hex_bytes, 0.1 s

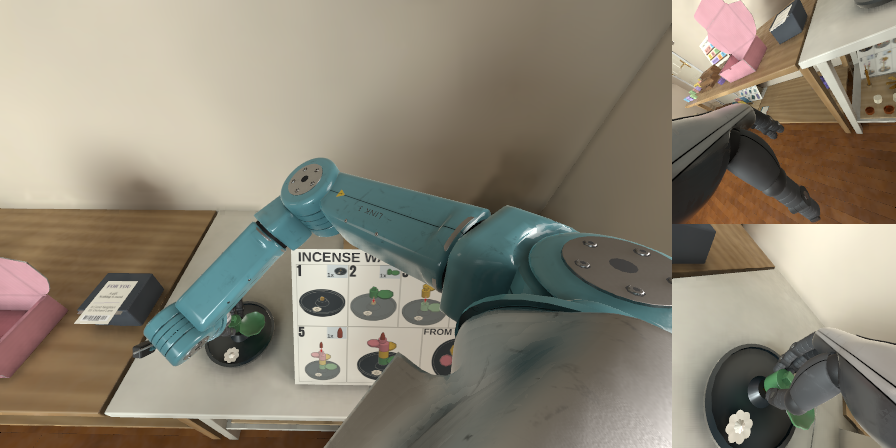R -233 553 281, 6 100 3, -5 -3 100, 22, tips 16 30 124, 24 66 125, 6 67 125. L -366 555 -160, 4 100 -4, 71 -6 -70, 96, tips 15 12 123, 21 -106 124, 4 -106 125. Base. Head -45 42. Camera 620, 0 67 75, 100 0 0

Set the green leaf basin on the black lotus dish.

7F780881E7F981C7E5ECB800800800800800800800800800800800800800800800000800800800800800800800800800800800800800800
